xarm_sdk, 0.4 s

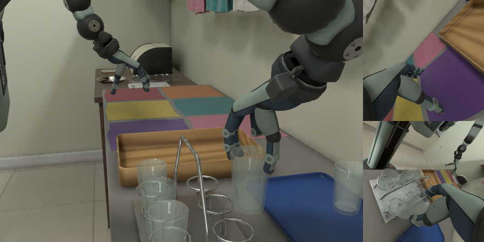R 438 -351 155, 0 1 -100, -20 98 1, 47, tips 12 9 105, 20 69 106, 5 69 105, -8 36 47. L 433 236 138, 0 0 -100, -100 0 0, 81, tips 13 10 103, 18 -89 104, 3 -89 105, -11 -90 102. Base. Camera 175 -711 342, 39 87 -29, 91 -40 0
right.set_servo_cartesian([438.4, -350.8, 155.3, 179.7, 0.2, -168.4])
right.set_gripper_position(496)
right.move_thumb(12.1, 9.2, 104.7)
right.move_index(20.4, 69.1, 105.6)
right.move_middle(5.2, 68.6, 105.2)
right.move_ring(-8.3, 36.1, 47.0)
left.set_servo_cartesian([432.8, 236.5, 138.0, 179.9, 0.1, -90.0])
left.set_gripper_position(850)
left.move_thumb(12.6, 10.3, 103.3)
left.move_index(17.8, -89.0, 104.3)
left.move_middle(3.4, -89.5, 105.3)
left.move_ring(-10.6, -90.1, 102.1)
base.move(0.0, 0.0, 0.0)

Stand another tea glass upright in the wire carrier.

right.set_servo_cartesian([419.7, -350.3, 132.0, 180.0, -0.3, -165.6])
right.set_gripper_position(343)
right.move_thumb(12.7, 24.1, 103.3)
right.move_index(18.9, 61.6, 104.6)
right.move_middle(5.3, 61.0, 103.3)
right.move_ring(-8.3, 36.1, 46.9)
left.set_servo_cartesian([433.0, 236.6, 137.9, 179.9, 0.0, -90.0])
base.move(-0.1, 0.1, 0.0)
